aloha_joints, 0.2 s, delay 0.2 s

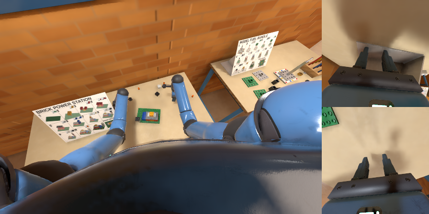R joints 0 13 89 0 -102 106, 517 -219 807, 0 0 -100, 96 -28 0, 40. L joints -7 20 66 -30 -94 105, 531 268 760, -7 51 -86, -99 -14 0, 41. Torso joints 678. Base. Camera 89 -13 1582, 43 -9 -90, -22 -98 0
[-0.128, 0.346, 1.147, -0.517, -1.638, 1.839, 0.43, 0.007, 0.231, 1.556, -0.001, -1.786, 1.843, 0.43, 0.678, 0.000, 0.000, 0.000]

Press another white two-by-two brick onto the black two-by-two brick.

[-0.195, 0.382, 1.081, -0.497, -1.639, 1.905, 0.43, 0.007, 0.234, 1.551, -0.001, -1.786, 1.843, 0.43, 0.677, 0.000, 0.000, 0.000]
